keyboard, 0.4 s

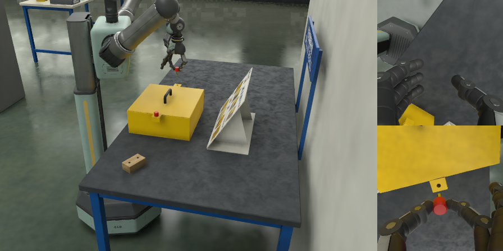R -57 682 1837, -2 100 3, -92 -3 39, 16, tips 0 -18 144, 23 78 145, 0 15 146, -23 87 141. L -82 669 2177, 1 100 -1, 91 0 41, 41, tips 0 26 145, 23 -33 146, 0 -32 147, -23 -33 147. Base. Camera 912, 0 49 87, 100 -1 0

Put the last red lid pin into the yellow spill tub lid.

R> f29 w1 e1 x15
